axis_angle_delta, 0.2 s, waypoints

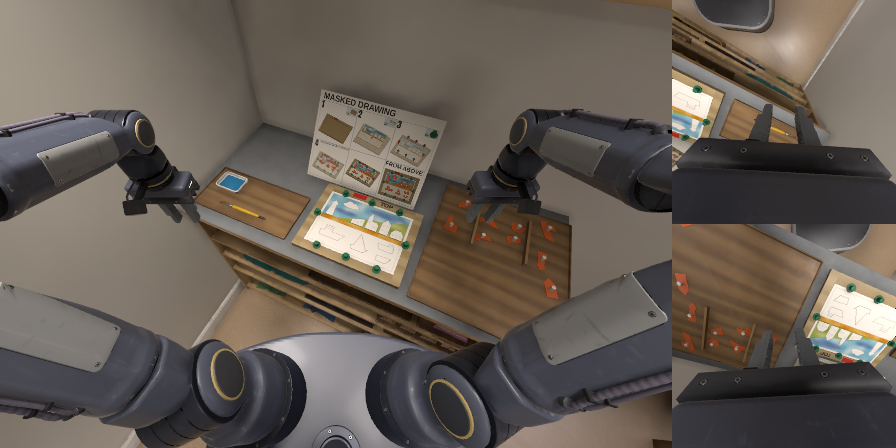R 400 -322 272, 0 0 -100, 0 100 0, 30. L 398 337 272, 0 0 -100, -1 100 0, 30. Base. Head 0 56. Camera 44 1 768, 56 0 -83, 0 -100 0

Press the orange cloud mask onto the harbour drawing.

right position: -0.1 -0.1 0.0; rotation: 0.30 -0.95 -0.10 0.1
left position: -0.1 -0.1 0.1; rotation: 0.67 -0.73 -0.08 0.1
base: -1.8 -3.4 6.8
head: 0.1 0.0
